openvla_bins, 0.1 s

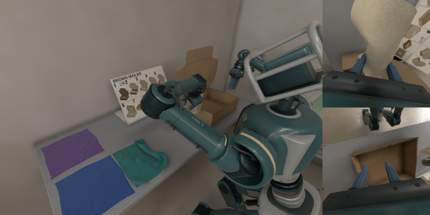R 465 -130 1060, -21 93 31, -72 7 -69, 48. L 148 -21 895, -6 42 90, -58 -75 31, 54. Base. Camera 624, -2 -86 -52

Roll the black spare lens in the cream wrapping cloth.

128 128 128 128 128 128 110 128 128 128 128 128 128 115 129 126 128
